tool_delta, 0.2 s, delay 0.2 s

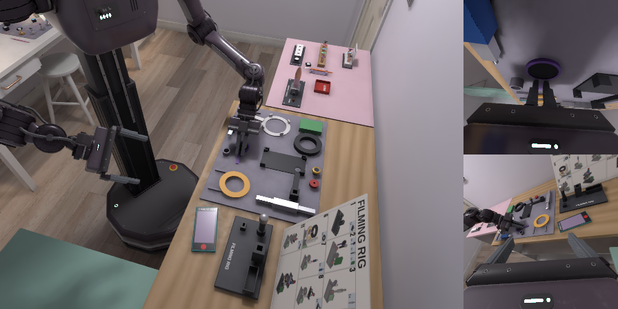R -233 616 516, 86 50 14, -7 39 -92, 110. L 52 808 720, -15 77 -63, 97 0 -23, 9. Base. Camera 833, 2 75 66, 100 -3 0

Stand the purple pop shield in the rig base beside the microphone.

R500500500500500500500 L477500477498502504491 B500500500
